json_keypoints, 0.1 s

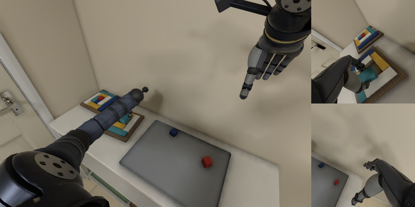R 506 55 1302, 0 0 -100, 100 0 0, 96, tips 15 -12 123, 21 106 124, 4 106 125, -13 107 122, -28 104 102. L 507 564 890, 0 1 -100, 9 -100 -1, 31, tips 15 -23 124, 24 -69 126, 6 -69 125, -10 -43 56, -22 -42 51. Base. Camera 118 52 1492, 62 47 -63, 60 -80 0
{"right": {"points": [506.0, 55.0, 1422.3, 447.9, 55.0, 1302.3, 563.9, 54.9, 1302.3], "thumb": [14.9, -12.0, 123.1], "index": [21.1, 105.6, 124.2], "middle": [3.9, 106.3, 125.3], "ring": [-12.5, 106.7, 121.6], "little": [-28.2, 104.4, 102.2]}, "left": {"points": [507.3, 562.5, 1010.3, 509.0, 538.5, 890.1, 504.6, 589.3, 890.6], "thumb": [14.5, -23.1, 124.4], "index": [23.9, -68.7, 125.6], "middle": [5.9, -69.5, 124.9], "ring": [-10.5, -42.5, 55.9], "little": [-22.0, -41.7, 50.7]}, "base": [0.0, 0.0, 0.000]}

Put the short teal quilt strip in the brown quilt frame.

{"right": {"points": [506.1, 54.8, 1422.2, 448.0, 54.8, 1302.3, 564.0, 54.8, 1302.2]}, "left": {"points": [517.5, 576.3, 1002.2, 521.1, 560.7, 881.9, 513.8, 596.1, 882.5], "thumb": [16.4, -34.5, 122.1], "index": [23.1, -62.1, 124.2], "middle": [5.7, -66.2, 123.8], "ring": [-10.7, -42.8, 55.7], "little": [-21.6, -41.6, 50.7]}}
